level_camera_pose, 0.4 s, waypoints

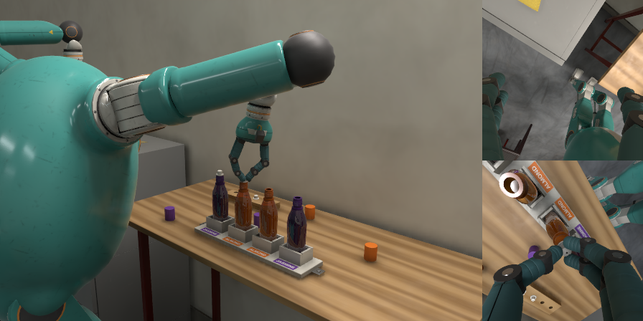R 11 322 1056, -19 98 -1, -97 -18 -18, 0, tips 0 -8 145, 12 9 146, -12 9 146. L -536 205 1443, -1 100 -1, 97 0 -25, 126, tips 0 75 145, 12 -74 147, -12 -74 147. Base. Camera 501, 0 26 97, 100 0 0
R503581514481598499403482482000t500500500i500500500m500500500 L366551611499600499597500475126t500500500i500500500m500500500 B500500500

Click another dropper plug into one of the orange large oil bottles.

R503580514482598501402482490016t500489501i500510501m500510501
